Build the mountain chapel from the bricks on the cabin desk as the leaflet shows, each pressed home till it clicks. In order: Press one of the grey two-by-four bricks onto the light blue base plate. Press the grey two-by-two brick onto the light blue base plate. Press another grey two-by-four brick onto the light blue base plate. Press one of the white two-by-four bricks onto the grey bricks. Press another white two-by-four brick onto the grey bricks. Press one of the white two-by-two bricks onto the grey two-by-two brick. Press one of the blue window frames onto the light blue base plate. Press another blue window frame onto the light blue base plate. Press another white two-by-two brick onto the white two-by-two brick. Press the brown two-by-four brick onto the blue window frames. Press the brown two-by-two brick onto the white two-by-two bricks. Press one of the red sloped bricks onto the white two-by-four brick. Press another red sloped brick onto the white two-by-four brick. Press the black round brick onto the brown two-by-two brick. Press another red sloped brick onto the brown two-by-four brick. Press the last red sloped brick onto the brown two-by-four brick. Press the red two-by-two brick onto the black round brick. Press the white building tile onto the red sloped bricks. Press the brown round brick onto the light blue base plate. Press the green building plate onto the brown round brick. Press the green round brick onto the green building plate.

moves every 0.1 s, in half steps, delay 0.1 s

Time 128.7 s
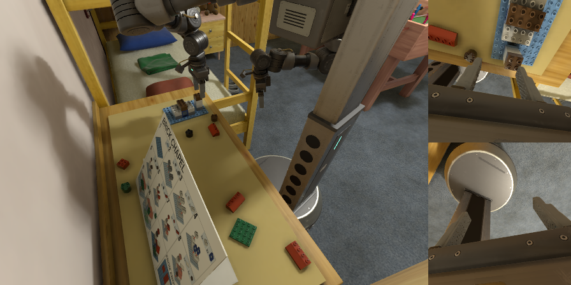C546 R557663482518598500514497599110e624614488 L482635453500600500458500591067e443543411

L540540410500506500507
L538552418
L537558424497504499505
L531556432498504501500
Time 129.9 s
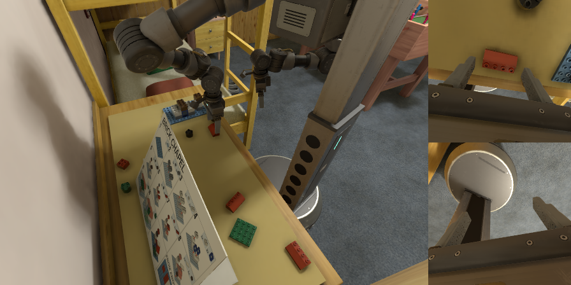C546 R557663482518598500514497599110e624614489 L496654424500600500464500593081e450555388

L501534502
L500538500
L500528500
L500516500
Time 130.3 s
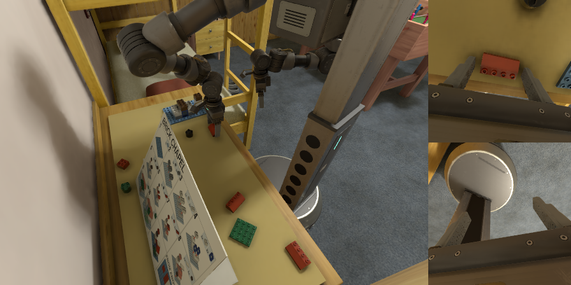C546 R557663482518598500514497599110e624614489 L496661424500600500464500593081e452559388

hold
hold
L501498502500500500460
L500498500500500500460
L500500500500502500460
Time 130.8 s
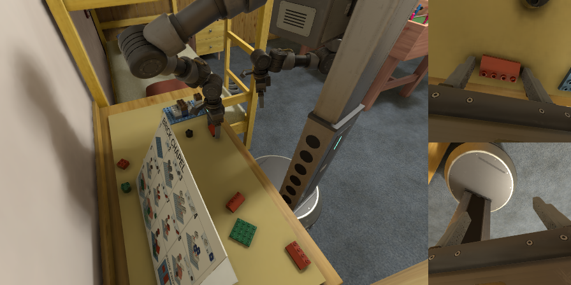C546 R557663482518598500514497599110e624614489 L496661424500600500464500593078e452559388

L500500500500500500460
L501500502500500500490
L501500502500500500490
L500496500500500500490e497496509
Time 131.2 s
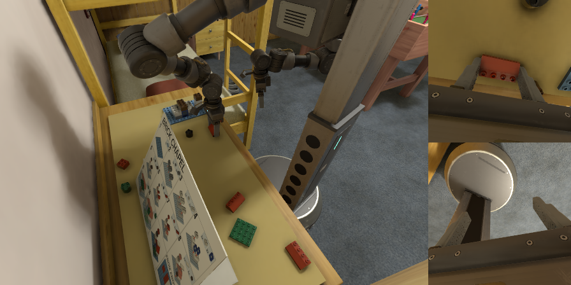C546 R557663482518598500514497599110e624614489 L496661424500600500465500594062e452559388

L495480506
L482460517
L463446535498498501500
L443440551498496501500
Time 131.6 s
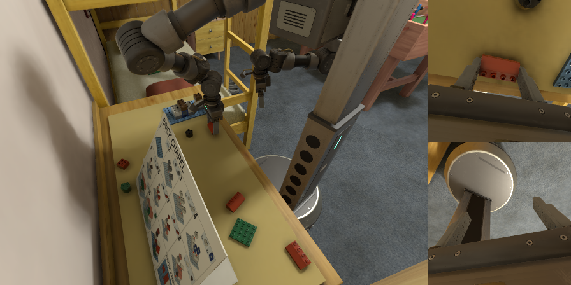C546 R557663482518598500514497599110e624614489 L493656427500600500464500593062e449554391

L434436562500494500500
L429438563500494500500
L424444559498494501500
L418454557498494501500
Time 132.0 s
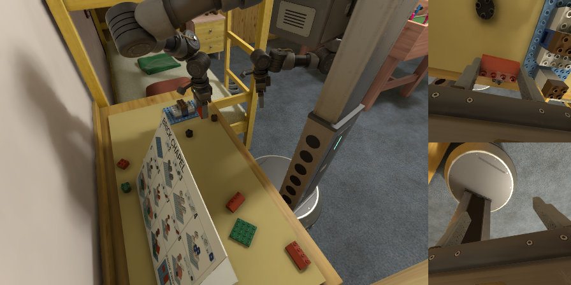C546 R557663482518598500514497599110e624614489 L479643439500600500461500592062e445545396

L409474551500496500500e489466512
L404492544500496500500e492474513
L409508533500496500500
L424516523501496502500
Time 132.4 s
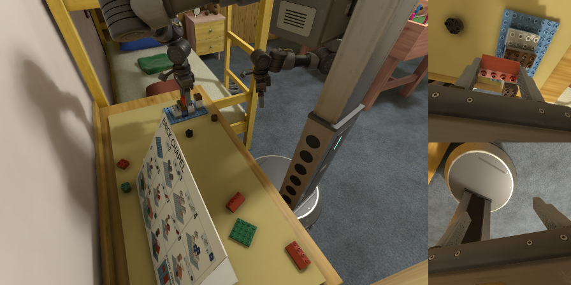C546 R557663482518598500514497599110e624614489 L460639449500600500458500591062e443540399

L453518513
L479516505
L496514501500500500500
L500510500
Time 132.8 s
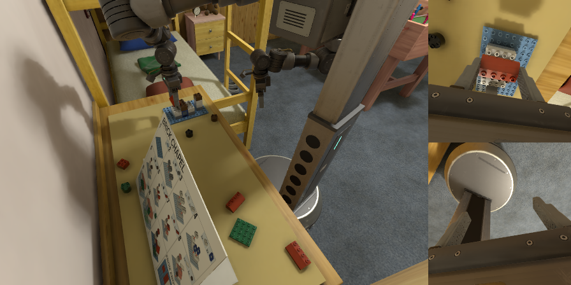C546 R557663482518598500514497599110e624614489 L452642451500600500456500590062e443541400

L502506499
hold
L500500500
hold
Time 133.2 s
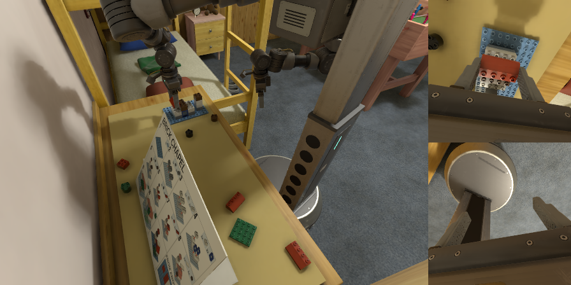C546 R557663482518598500514497599110e624614489 L452644451500600500456500590062e443542400

hold
L501504502
L500510500
L500518500
L500524500
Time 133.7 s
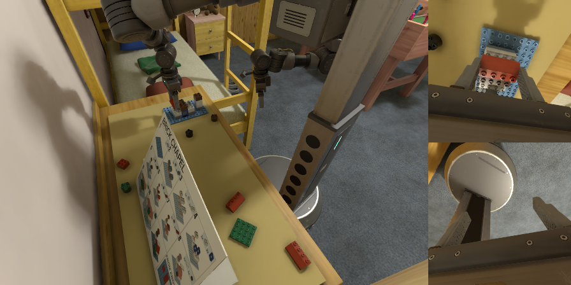C546 R557663482518598500514497599110e624614489 L452645451500600500456500590062e443543401

L503522501
L501514502
L501508502
L501506502
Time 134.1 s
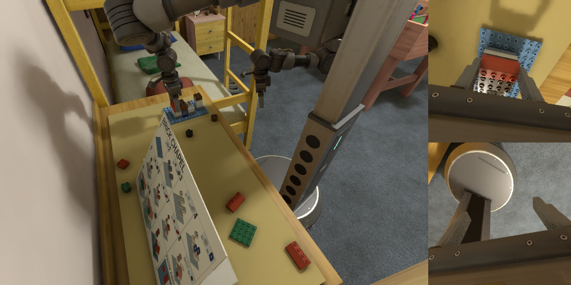C546 R557663482518598500514497599110e624614489 L452649452500600500456500590062e444545402

L502504499
L500504500
L500508500
L500514500
L500522500
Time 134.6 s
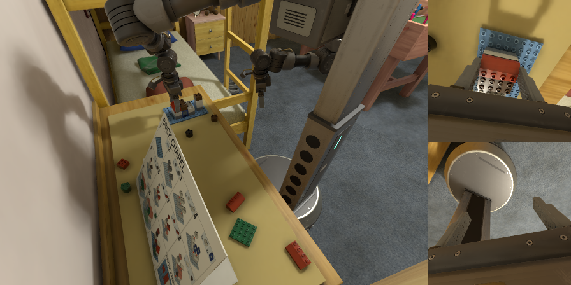C546 R557663482518598500514497599110e624614489 L452649452500600500456500590062e444545402

L500526500
L500524500
hold
hold
L502512499
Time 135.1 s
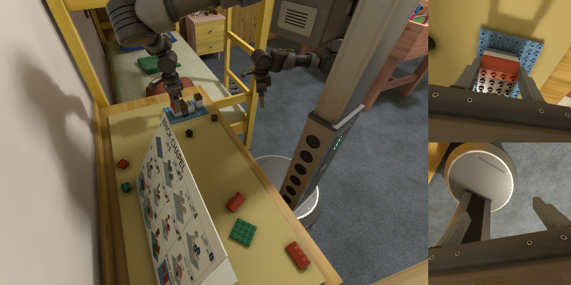C546 R557663482518598500514497599110e624614489 L452650452500600500456500590062e444546402

L502502499500500500510
L500500500500500500508
hold
hold
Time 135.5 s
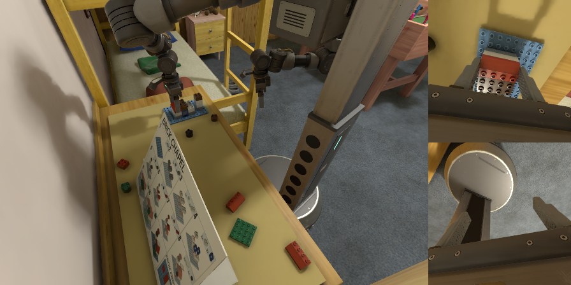C546 R557663482518598500514497599110e624614489 L452651452500600500456500590070e444546402

L502494499
L500478500
L499460496
L497448478500504500503
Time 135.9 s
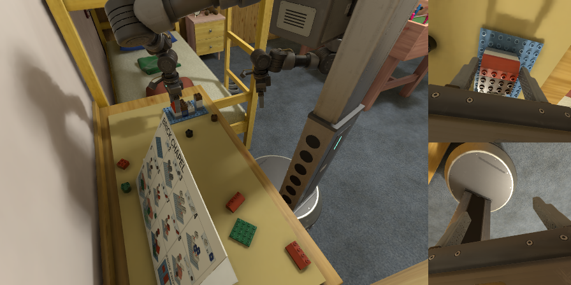C546 R557663482518598500514497599110e624614488 L452647452500600500456500590070e444543401

L494448453499508498506
L491466426499510498500
L490492407500512500508
L489514399500512500500
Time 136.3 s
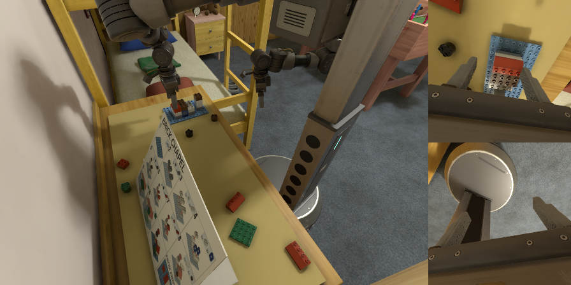C546 R557663482518598500514498599110e624614488 L450639440500600500461500592078e445537386

L487528400500512500500
L488540404500512500500
L489546410500510500503
L491544424500510500500
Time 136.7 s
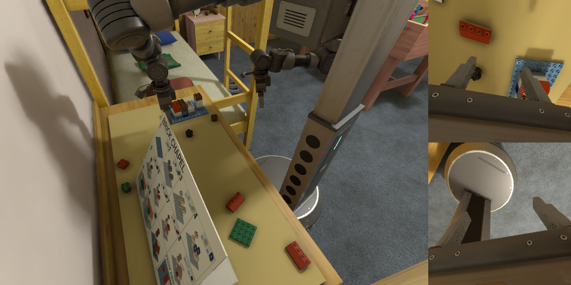C546 R557663482518598500514497599110e624614488 L448645420500600500470500595081e450535373

L491538438500508500500
L493530461
L498524479500502500500
L500512493
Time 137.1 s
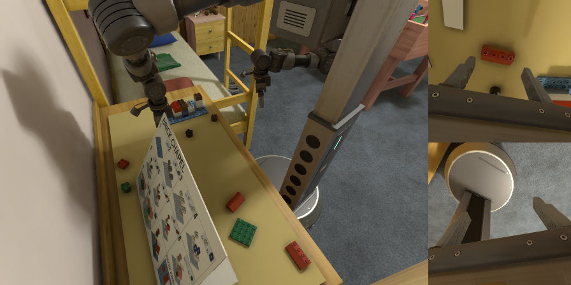C546 R557663482518598500514497599110e624614488 L446653409500600500474500597081e452536369

hold
L500500500
hold
hold
L498518501e495506513
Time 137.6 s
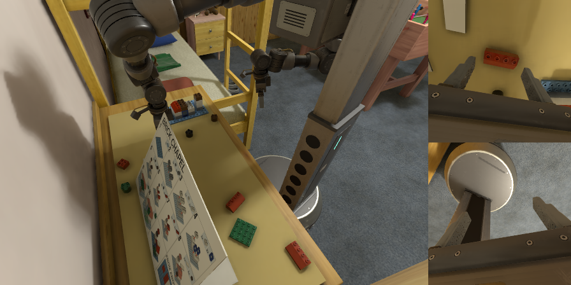C546 R557663482518598500514497599110e624614489 L446654408500600500474500597081e452536369

L498534501
L498536501500502500500
L500528500
L500516500
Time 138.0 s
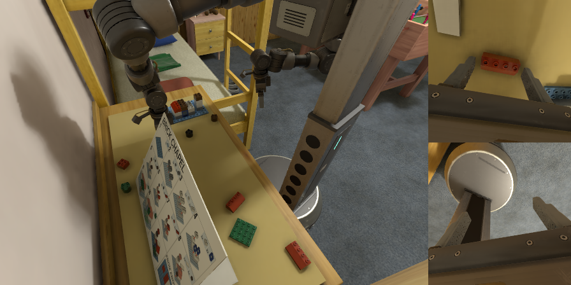C546 R557663482518598500514497599110e624614489 L446661408500600500475500597081e451540373

hold
hold
L500500500500500500460
L500500500500500500460
L500500500500500500460
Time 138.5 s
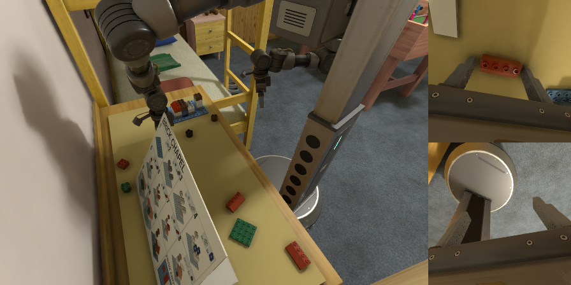C546 R557663482518598500514497599110e624614489 L446662408500600500475500597075e451540374

L500500500500500500460
L500498500500500500490
L501500502500500500490
L501496502500500500490
L502480503500498500500
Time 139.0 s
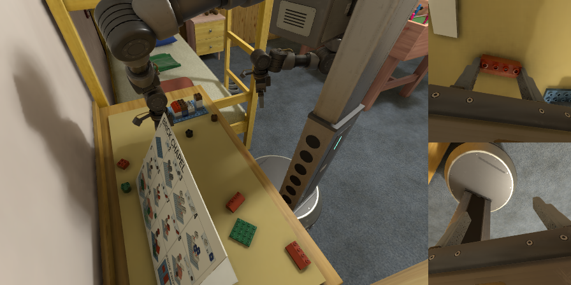C546 R557663482518598500514497599110e624614489 L446662408500600500475500597062e451540374

L505460511
L513442530500496500500
L521430549500492500500
L526430567500490500500
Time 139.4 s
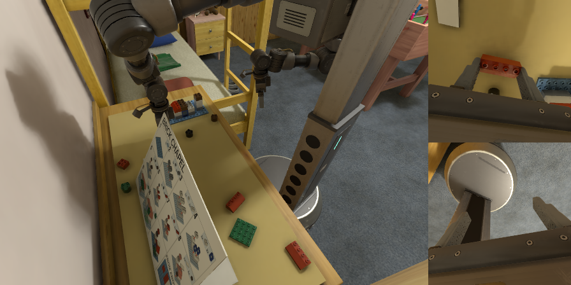C546 R557663482518598500514497599110e624614489 L448651414500600500472500596062e451536371

L530440576498490501500
L535458583499490498500
L538474590499490498500e474514571
L538488595500490500500e474520586
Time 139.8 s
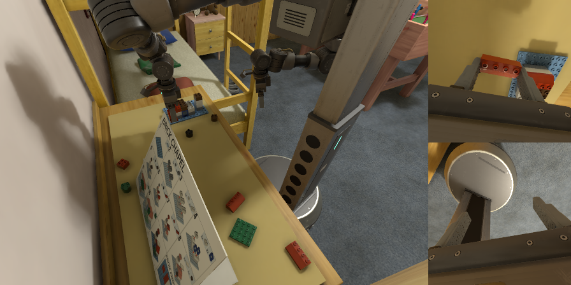C546 R557663482518598500514497599110e624614489 L454641428500600500466500594062e448536377

L538496595500492500500e478524595
L539500592500492500500e484524596
L538500590500492500500
L533502579500492500500
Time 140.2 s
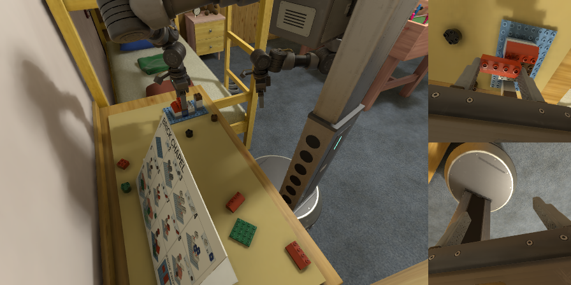C546 R557663482518598500514497599110e624614489 L462640447500600500460500592062e444540395

L526504562500494500500
L516510538500496500500
L507512514
L501512502
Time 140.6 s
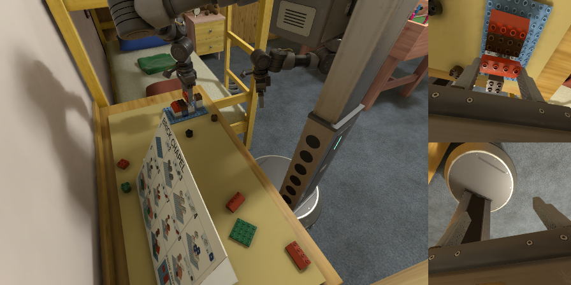C546 R557663482518598500514497599110e624614489 L467642459500600500456500590062e443545410

L500508500
L500506500
hold
L502500499
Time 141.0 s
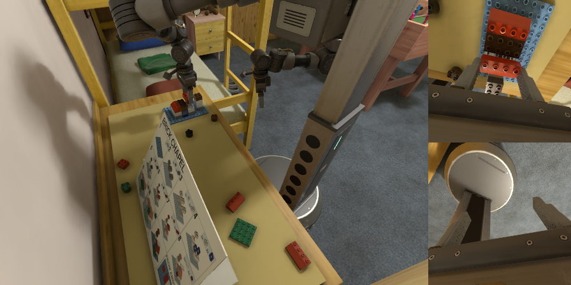C546 R557663482518598500514497599110e624614489 L467644459500600500456500590062e443545410

hold
hold
hold
L500504500
L500512500
